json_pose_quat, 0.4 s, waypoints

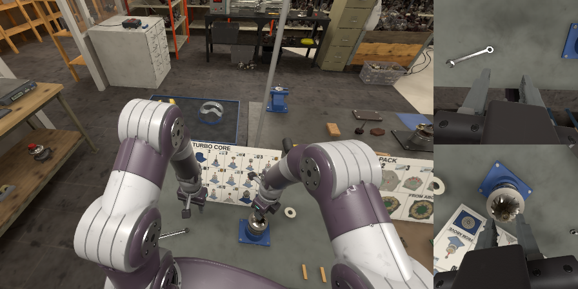R 382 -47 1085, 1 0 -100, -84 55 -1, 30. L 330 199 1093, 1 0 -100, 0 -100 0, 46. Base. Camera 19 23 1787, 67 19 -72, 28 -96 0
{"right": {"position": [0.382, -0.047, 1.085], "rotation": [0.004, -0.476, 0.879, -0.001], "gripper": 0.030}, "left": {"position": [0.330, 0.199, 1.093], "rotation": [0.000, -1.000, 0.002, -0.003], "gripper": 0.046}, "base": [0.000, 0.000, 0.000]}

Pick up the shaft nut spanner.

{"right": {"position": [0.375, -0.099, 1.101], "rotation": [0.002, -0.637, 0.771, -0.002]}, "left": {"position": [0.364, 0.232, 1.081], "rotation": [0.001, -0.978, -0.210, -0.004]}}
